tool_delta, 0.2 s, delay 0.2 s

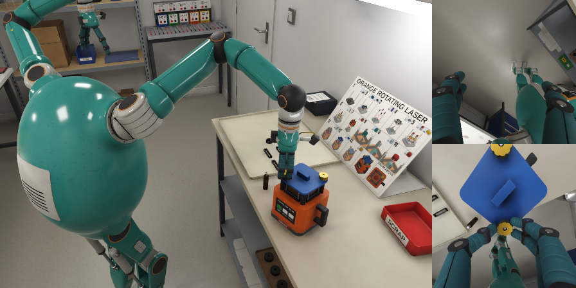R 181 591 737, 0 100 0, -15 0 -99, 22, tips 0 -20 146, 12 19 146, -12 19 147. L -510 382 1313, 0 100 0, 82 0 -57, 126, tips 0 75 145, 12 -74 147, -12 -74 147. Base. Camera 772, -2 55 83, 100 3 0

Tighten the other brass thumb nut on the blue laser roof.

R500500500500500478482t500510496i500494498m500494498 L500500500 B500500500
